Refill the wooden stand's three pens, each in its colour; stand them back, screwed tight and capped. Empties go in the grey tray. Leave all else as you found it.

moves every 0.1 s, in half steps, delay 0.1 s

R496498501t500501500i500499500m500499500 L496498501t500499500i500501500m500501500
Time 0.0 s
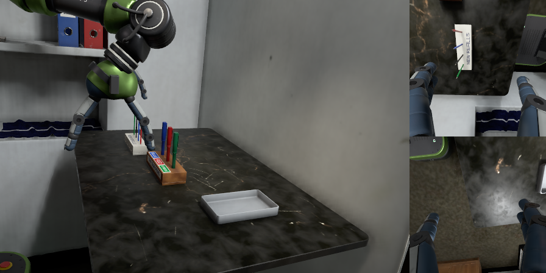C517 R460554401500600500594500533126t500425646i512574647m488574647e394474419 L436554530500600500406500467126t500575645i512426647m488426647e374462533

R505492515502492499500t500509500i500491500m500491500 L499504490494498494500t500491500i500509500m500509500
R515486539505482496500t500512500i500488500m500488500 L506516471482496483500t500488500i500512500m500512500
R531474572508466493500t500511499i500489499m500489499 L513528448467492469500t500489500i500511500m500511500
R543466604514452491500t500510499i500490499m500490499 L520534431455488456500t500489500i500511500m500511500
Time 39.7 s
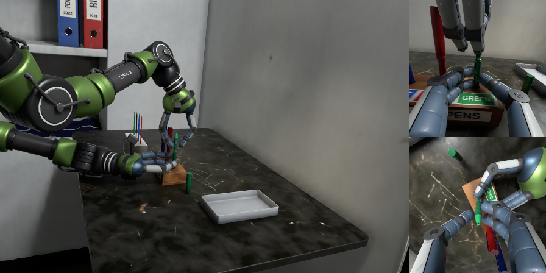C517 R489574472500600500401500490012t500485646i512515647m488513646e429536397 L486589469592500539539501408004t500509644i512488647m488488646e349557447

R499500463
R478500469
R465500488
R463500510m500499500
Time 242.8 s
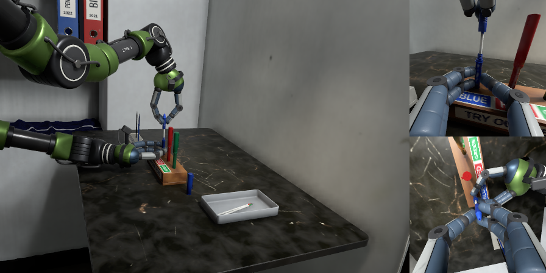C517 R476563496494600496403494476000t500491646i512510647m488505645e428519416 L475589494584499555555501416004t500511645i512490646m488490646e348556442

Rm500501500 Lt500487495
Rt500503499
hold
hold
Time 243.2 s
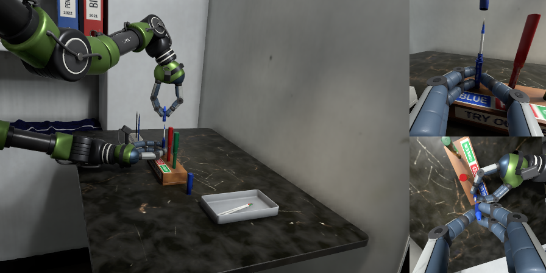C517 R476558496495600496401494489000t500491646i512510647m488506645e428516418 L475589494584499555555501416004t500511645i512490646m488490646e348556442

L497502497t500488495i500511495m500511495
L497496497t500492497i500508497m500507497
L497494497t500497499i500503499m500503499
Lt500501500i500499500m500499500
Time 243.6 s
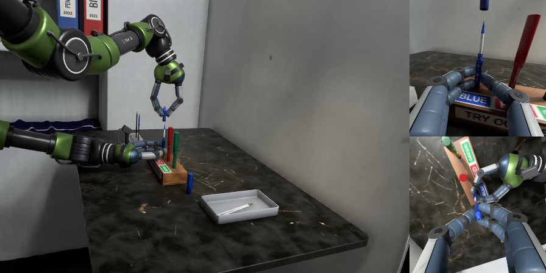C517 R476558496495600496401494489000t500491646i512510647m488506645e428516418 L475588494584500555555501416004t500511645i512490646m488490646e347556442

Lt500502500i500498500m500498500
Lt500503500i500497500m500497500
Lt500504500i500496500m500496500
Lt500504499i500496500m500494500
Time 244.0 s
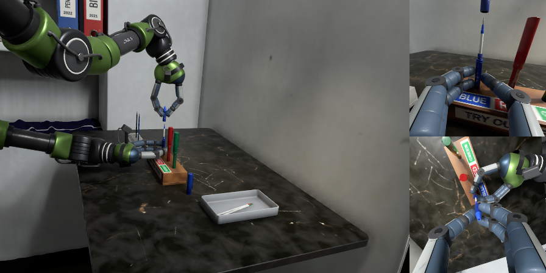C517 R476558496495600496401494489000t500491646i512510647m488506645e428516418 L475588494584500555555500416009t500514646i512487646m488488646e347556441

Lm500494500
Lt500502500m500495501
hold
R500498494 L497496497t500499500m500501500
